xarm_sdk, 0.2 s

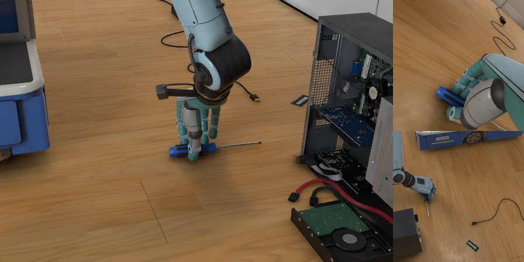R 373 546 19, 0 0 -100, -100 8 0, 23, tips 18 36 148, 25 77 149, 5 78 149, -15 74 145, -33 75 130. Camera 1283 237 573, -83 29 -47, 32 95 3
arm.set_servo_cartesian([373.2, 545.5, 18.8, 179.8, 0.2, -94.6])
arm.set_gripper_position(174)
arm.move_thumb(17.8, 36.2, 148.0)
arm.move_index(24.8, 77.0, 149.4)
arm.move_middle(4.8, 77.8, 148.7)
arm.move_ring(-15.4, 74.4, 144.7)
arm.move_little(-32.9, 75.4, 129.7)

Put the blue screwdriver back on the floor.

arm.set_servo_cartesian([373.3, 545.6, 18.9, 179.8, 0.2, -94.6])
arm.set_gripper_position(50)
arm.move_thumb(18.8, 50.7, 143.5)
arm.move_index(24.7, 69.2, 147.1)
arm.move_middle(4.8, 74.3, 148.2)
arm.move_ring(-14.5, 72.4, 144.2)
arm.move_little(-32.9, 75.3, 129.7)
